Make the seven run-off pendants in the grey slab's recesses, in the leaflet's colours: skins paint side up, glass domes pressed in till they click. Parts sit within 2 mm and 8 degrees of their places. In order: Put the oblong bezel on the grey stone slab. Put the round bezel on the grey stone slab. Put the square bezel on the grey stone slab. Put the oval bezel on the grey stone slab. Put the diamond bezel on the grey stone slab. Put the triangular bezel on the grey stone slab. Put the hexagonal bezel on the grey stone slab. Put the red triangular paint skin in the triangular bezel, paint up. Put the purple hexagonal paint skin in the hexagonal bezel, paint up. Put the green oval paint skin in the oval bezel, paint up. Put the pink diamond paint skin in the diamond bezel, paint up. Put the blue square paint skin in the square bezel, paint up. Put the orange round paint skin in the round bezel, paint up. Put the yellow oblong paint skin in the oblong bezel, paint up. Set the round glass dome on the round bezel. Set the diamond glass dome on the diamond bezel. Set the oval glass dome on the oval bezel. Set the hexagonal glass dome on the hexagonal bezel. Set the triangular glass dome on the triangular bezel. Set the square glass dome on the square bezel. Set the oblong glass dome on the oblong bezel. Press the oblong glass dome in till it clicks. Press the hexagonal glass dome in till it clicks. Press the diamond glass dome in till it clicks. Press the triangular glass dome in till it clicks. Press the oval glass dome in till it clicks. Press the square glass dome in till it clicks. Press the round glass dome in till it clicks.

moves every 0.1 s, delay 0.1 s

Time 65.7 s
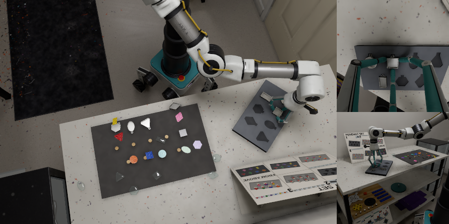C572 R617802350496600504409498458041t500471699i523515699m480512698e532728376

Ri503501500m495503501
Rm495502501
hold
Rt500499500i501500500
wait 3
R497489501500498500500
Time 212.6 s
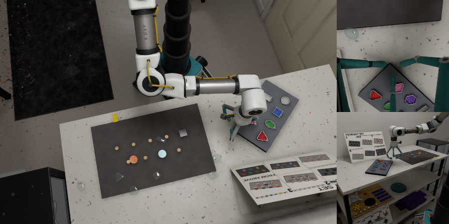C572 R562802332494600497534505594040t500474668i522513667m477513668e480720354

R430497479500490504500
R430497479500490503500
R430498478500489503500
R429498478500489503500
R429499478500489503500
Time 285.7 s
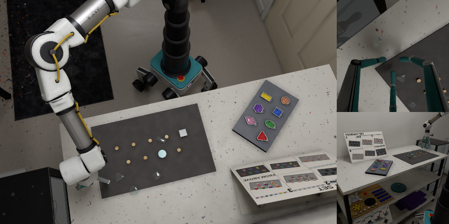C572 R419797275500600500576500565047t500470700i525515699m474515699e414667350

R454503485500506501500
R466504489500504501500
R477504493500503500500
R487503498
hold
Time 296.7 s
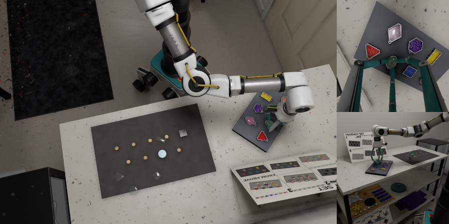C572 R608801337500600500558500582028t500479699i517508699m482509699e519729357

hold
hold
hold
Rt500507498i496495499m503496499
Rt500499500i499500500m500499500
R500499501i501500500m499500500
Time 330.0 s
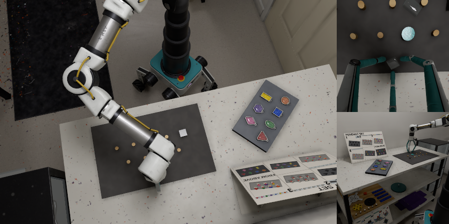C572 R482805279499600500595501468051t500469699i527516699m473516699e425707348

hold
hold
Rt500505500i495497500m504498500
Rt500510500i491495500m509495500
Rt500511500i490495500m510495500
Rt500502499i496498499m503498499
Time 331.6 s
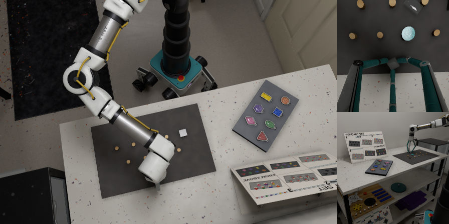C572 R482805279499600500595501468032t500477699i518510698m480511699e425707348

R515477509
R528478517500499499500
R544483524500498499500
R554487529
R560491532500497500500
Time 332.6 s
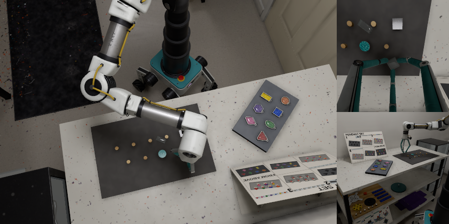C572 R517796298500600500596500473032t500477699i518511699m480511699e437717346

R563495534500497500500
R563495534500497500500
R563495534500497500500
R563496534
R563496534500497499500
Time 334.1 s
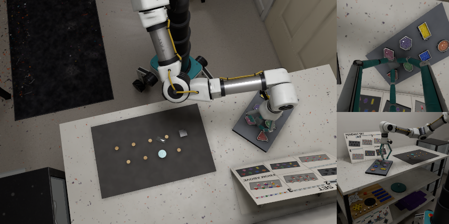C572 R594794338500600500599500485032t500477699i518510699m480511698e502735354

R557500532
R548502527499498500500
R539505522500498500500
R526509515
R515511509
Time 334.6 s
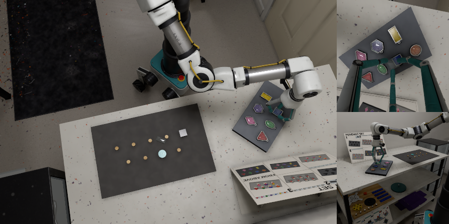C572 R615795349500600500599500488032t500477698i519510698m480511698e523732363

R507508505
R502504503
hold
Rt500507498i496498499m507493498
hold
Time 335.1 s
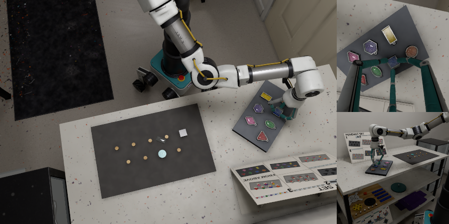C572 R617798351500600500599500489032t500477698i519510698m480511698e527732365

hold
hold
R500502501
R500505501
R500506502
R500505502
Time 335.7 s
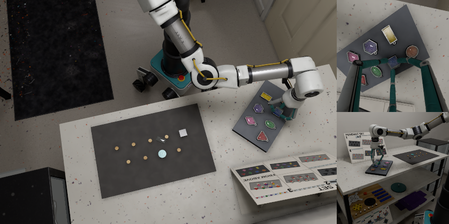C572 R617799351500600500599500489032t500478698i518510698m480511698e527732365

hold
hold
R500499501
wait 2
Rt500503500i498499500m504496499
Rt500501500i500500501m500500501
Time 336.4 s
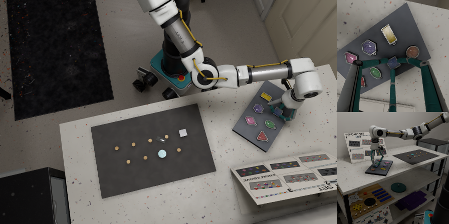C572 R617801351500600500599500489032t500478698i518510698m480511698e527732366

Rt500499500i501500500m499500500
Rt500498499i501501499m499501499
Ri502501499m498501499
Rt500498500
Ri503502501
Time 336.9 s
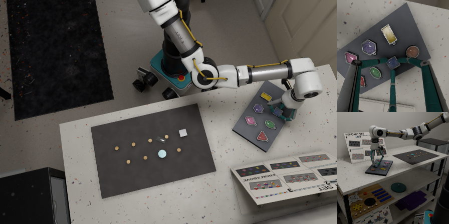C572 R617801351500600500599500489037t500475698i520512698m478513698e527732366

Rt500498501i503502501m499500501
Rt500498501i503502501m499501501
Rt500498501
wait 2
R498490501t500502500i497498500m502499500
R493482500t500507499i491495498m508495498e494495490
R479479496499497500500t500502500i498498500m502499500
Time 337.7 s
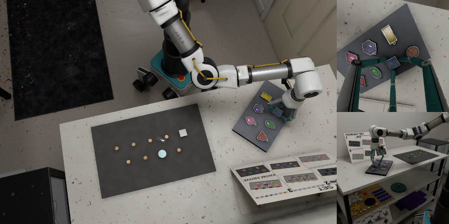C572 R617799351500600500599500489041t500473699i522513699m477514699e527732366

R463482492500494500500t500499500i503501500m498501500
R447488488500490500500i505503501m496502501
R438492486500489500500
R433495485500488501500
R431496485500488501500
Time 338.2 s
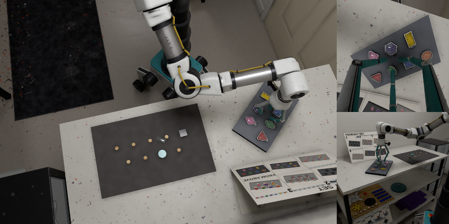C572 R600794346501600499600499499040t500474699i523513699m477513699e511734357

R431496485501488501500
R431497484501488501500
R432497484500488501500
R432498484500488501500
R432498485500488501500
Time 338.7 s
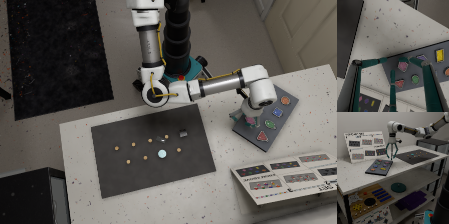C572 R572793339501600499599499516041t500474699i523513699m477513699e484735349

R431499485500488500500
R431499485500488500500
R431500485500488501500
R432500485501488501500
R432500484500488501500
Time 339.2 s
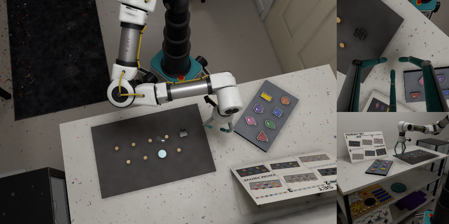C572 R544793332501600499595500533041t500474699i523513699m477513699e455727345

R432501484500487500500
R432501484500487500500
R432502485500488500500
R432502485500488501500
R434502485500488501500
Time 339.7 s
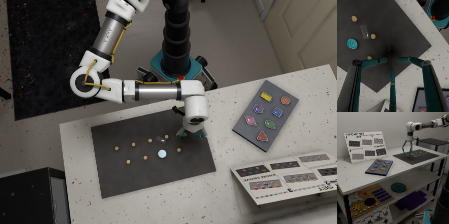C572 R516795325501600500587500549041t500474699i523513699m477513699e430708346

R438502486500489500500
R446503488500490500500
R455503490500492500500
R467504493500494500500
R477504495
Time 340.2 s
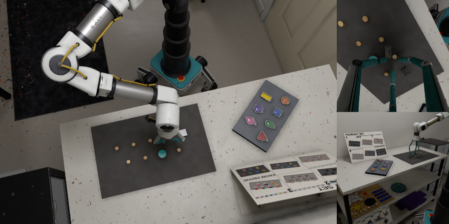C572 R493797319500600500580500561041t500474699i523513699m477513699e417682348

R487503498500498500500
hold
R498500501
hold
hold
hold
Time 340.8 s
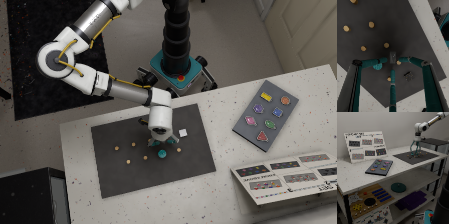C572 R488798317501600500578500563041t500474699i523513699m477513699e416677348

hold
R499506502500501500500
R499512502500502500500
R499516502
R499515501
R499512501500501501500
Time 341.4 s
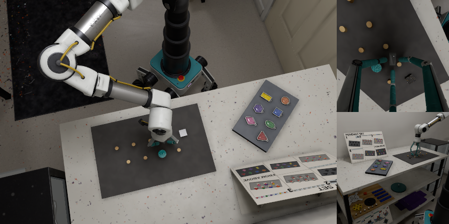C572 R488802318501600500579500561041t500474699i523513699m477513699e416679348

R500509502
R500505502
hold
hold
hold
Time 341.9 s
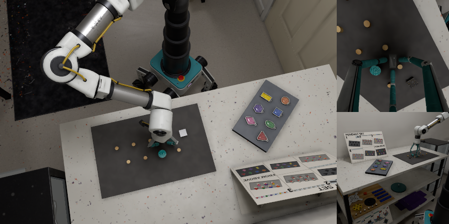C572 R488805318500600500579500561041t500474699i523513699m477513699e417683348

Rt500502500i498499500m502499500
Rt500508500i493496500m507496500
Rt500501500i498499500m502499500
Rt500505499i492496498m507496498
Rt500503500i497498500m503499500
Ri497498501m503498501
Rt500498501i498499501m502499501
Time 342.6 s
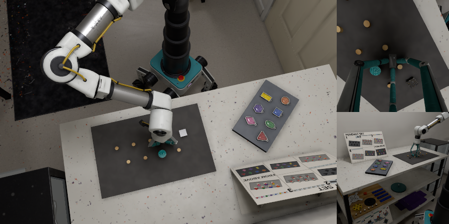C572 R488805318500600500579500561025t500481699i515509699m484509698e417683348

Rt500502499i497498499m502499499
Rt500507498i492495497m507496497
Rt500505499i496497498m504498498
Rt500504499i495496498m505497498
Rt500505499i493495497m506496498
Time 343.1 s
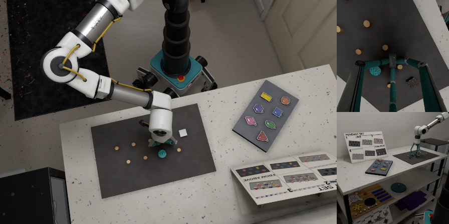C572 R488805318500600500579500561022t500482699i514509699m486509699e417683348

Rt500506498i492495497m507496498
hold
hold
R501491502t500506498i492494497m508496497
R504483503
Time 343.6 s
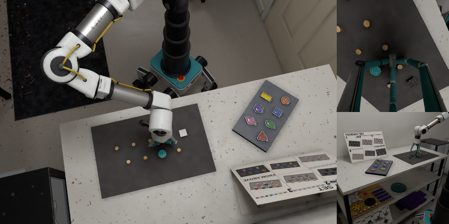C572 R488805318500600500579500561021t500482699i514509699m486508698e417683348

R516478507499501500500i491494496
R531478514500502500500t500507498
R547482520500503500500m508495497
R557487524500503500500m509495497
R563490527500503500500i490494497
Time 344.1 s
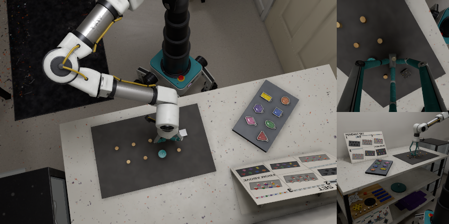C572 R496798321500600500580500559021t500482699i514508698m486508698e418686348

R565491528500503500500t500508498e535562495
R566492528500504500500m510495497
R566493528499504500500
R567494528499504500500i489493496
R567494528500504500500
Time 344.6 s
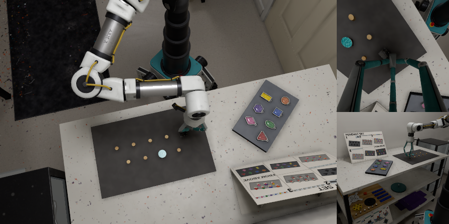C572 R522796332500600500583500555021t500483698i514509699m486508698e432712346

R567494529500504500500
R566495529500504500500
R566496529
R566496529499503499500
R566496528499504499500
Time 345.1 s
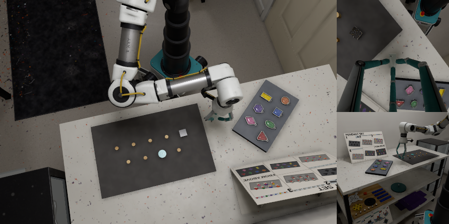C572 R549794343500600500586500551021t500483699i514509699m486508698e458730347

R566497528499504499500
R566498529500504500500e565507507
R566498529500504500500e565499505
R566498528e564496508
R565499528499504499500
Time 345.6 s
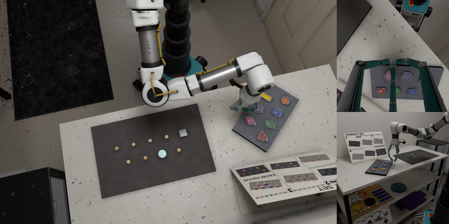C572 R576794354500600500589500546021t500483699i514509699m486508698e486736350

R563500527499504499500
R560501526t500508497i489492495m510495496
R552503523500503499500
R542505519
R527509513t500508498m510495497
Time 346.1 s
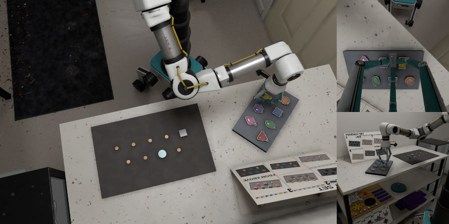C572 R601794365500600500591500542020t500483698i514508699m487508698e511735358

R515511508
R507509504
hold
hold
hold
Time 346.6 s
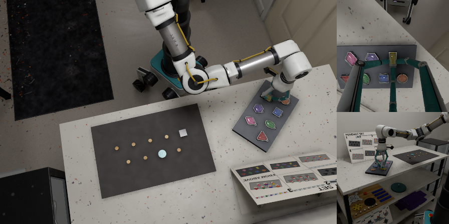C572 R609798368500600500591500541020t500482698i514508698m487508698e517735362

hold
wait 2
R499502502500502500500
R499505502
R499506502500502501500
R500505502
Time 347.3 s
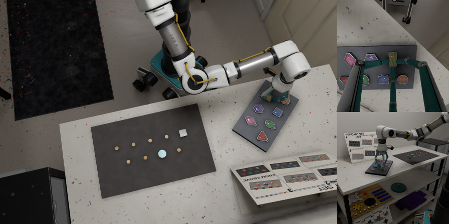C572 R608799368500600500592500539020t500482698i514508698m487508698e517736362

hold
R500501501
hold
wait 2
Rt500504499i494497498m505497498
Rt500499500i500500501m500500501
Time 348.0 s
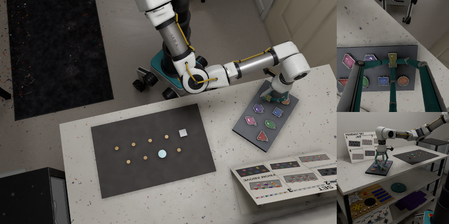C572 R608801368500600500592500539020t500482698i514508698m487508698e517736362

Ri501500500m499501500
Rt500498500i501500500m499501500
Rt500498500i502501499m498501499
Rt500498500
Ri502501500m498501500
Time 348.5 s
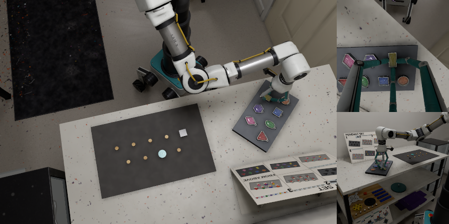C572 R608801368500600500592500539026t500479699i516510699m484510698e517736362

Ri503501501m497502501
Rt500499501i503501501m497502501
Rt500498501m497501501
hold
Ri501501500
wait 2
R500494502
R500490502
R500486501
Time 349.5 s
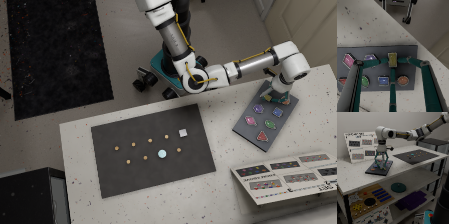C572 R608800368500600500592500539034t500477699i520512699m480512699e517736362

R500486501
hold
R499494501
hold
hold
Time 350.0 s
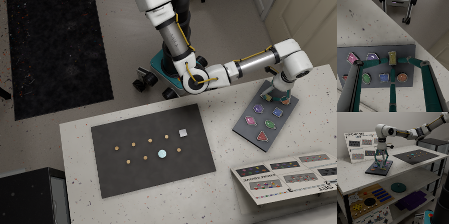C572 R608796368500600500592500539034t500477699i520512699m480512699e518735362

hold
R500499502t500503500i498499500m502499500
R499500503500499500500t500508500i493496500m507496500
R498500503t500512500i490494500m510494500
R497500503t500503499i496498499m504498499
R497500503500499500500t500514495i483490493m517490493
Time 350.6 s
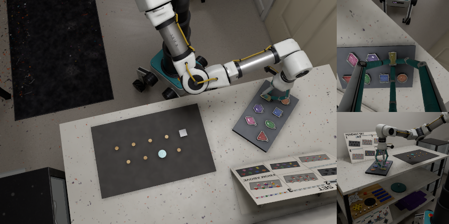C572 R608796368500600500592500539015t500487699i512507699m488507699e518735362

R497500503t500503500i497498500m503498500
R497500503500498500500t500508498i490494497m510494497
R497501503t500496502i504503503m496503503
R498504503t500502499i497498499m503498499
R499508502t500497502i503502502m496502502
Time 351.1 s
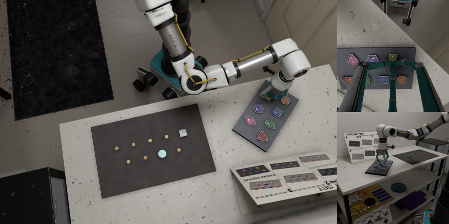C572 R607797369500600500591500541003t500491698i507504698m494503698e516735361

R499510502
R500511501
R499513501i503502501m497503501
R500515501i503503502m496503502
R500515501t500497502i504503502
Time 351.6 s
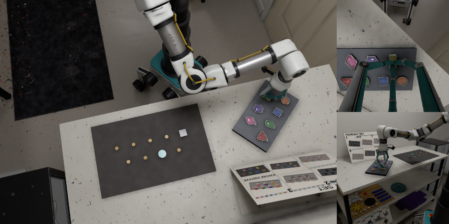C572 R607799369500600500591500541003t500492698i507503698m494503698e516736362

Rt500497502i502502502m498502502
Rt500502499i496498499m503499499
Rt500506498i492496497m508496497
Ri491496497m509496497
Rt500509498i488494496m512494496
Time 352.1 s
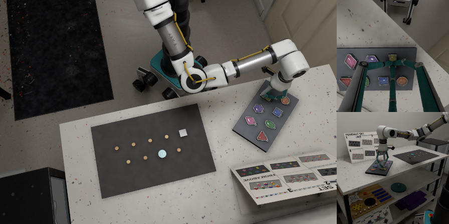C572 R607799369500600500591500541000t500493697i505502696m495502696e517736362

R498509502t500514495i481490492m519490492
R497500501
R493493495t500512496i483491493m517491493
R484486484t500511496i484491493m516491493
R477485474t500495503i505503503m495503503
R474488468
